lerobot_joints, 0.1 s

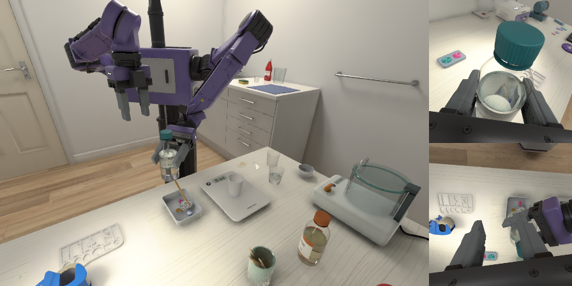R joints 100 -14 103 48 42 131 136, 515 127 1071, 0 0 -100, -86 51 0, 46. L joints 135 40 15 133 -26 65 121, 543 214 946, 92 -14 -37, -15 -99 0, 57. Torso joints 732. Camera 984 427 1243, -88 -15 -45, -18 98 2
{"right_j1.pos": 99.6, "right_j2.pos": -14.0, "right_j3.pos": 102.6, "right_j4.pos": 47.7, "right_j5.pos": 42.4, "right_j6.pos": 130.9, "right_j7.pos": 135.5, "right_grip.pos": 49, "left_j1.pos": 134.9, "left_j2.pos": 39.7, "left_j3.pos": 14.5, "left_j4.pos": 132.7, "left_j5.pos": -25.6, "left_j6.pos": 64.5, "left_j7.pos": 121.4, "left_grip.pos": 61, "t1.pos": 732.1}

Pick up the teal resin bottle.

{"right_j1.pos": 99.6, "right_j2.pos": -14.0, "right_j3.pos": 102.6, "right_j4.pos": 47.8, "right_j5.pos": 42.4, "right_j6.pos": 130.9, "right_j7.pos": 135.5, "right_grip.pos": 49, "left_j1.pos": 130.8, "left_j2.pos": 35.4, "left_j3.pos": 21.0, "left_j4.pos": 132.3, "left_j5.pos": -27.5, "left_j6.pos": 61.4, "left_j7.pos": 122.0, "left_grip.pos": 50, "t1.pos": 731.9}
